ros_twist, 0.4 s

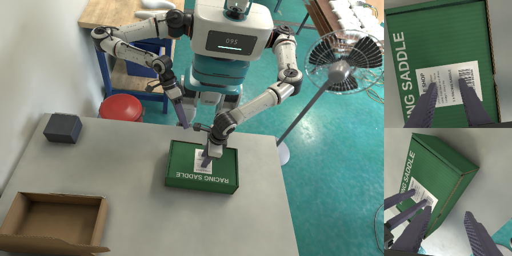R 411 -162 982, 42 42 -81, -80 -25 -54, 60. L 544 -60 913, 4 -10 -99, -100 5 -4, 40. Base. Camera 1002 -205 1781, -58 8 -81, -3 99 12

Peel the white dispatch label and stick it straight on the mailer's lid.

right_twist: {linear: {x: 0.000, y: 0.000, z: 0.000}, angular: {x: 0.00, y: 0.00, z: 0.00}}
right_gripper: {position: 0.060}
left_twist: {linear: {x: -0.001, y: 0.000, z: 0.008}, angular: {x: 0.00, y: 0.00, z: 0.00}}
left_gripper: {position: 0.080}
cmd_vel: {linear: {x: 0.000, y: 0.000}, angular: {z: 0.000}}
